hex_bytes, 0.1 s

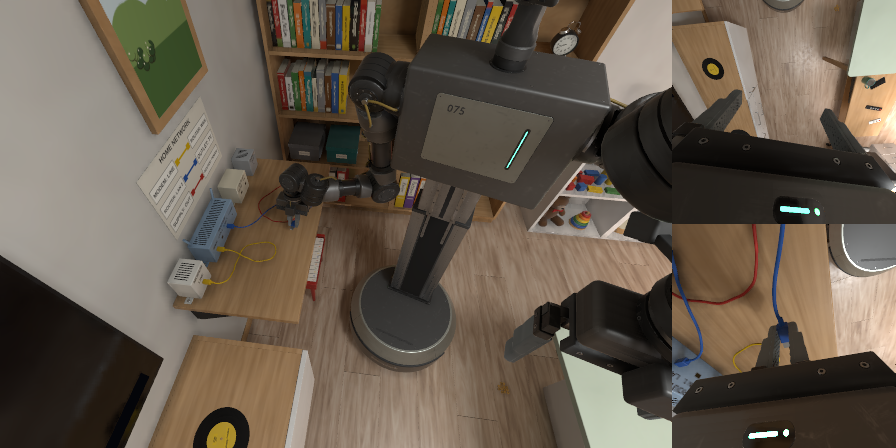R -156 902 709, -10 99 -10, 97 7 -25, 14. L 239 333 71, 0 100 0, 91 0 -42, 110. Base. Camera 969, 0 79 62, 100 0 0

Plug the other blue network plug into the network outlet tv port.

88B7167ED86C7F3975FFF800800800800800800000800800800
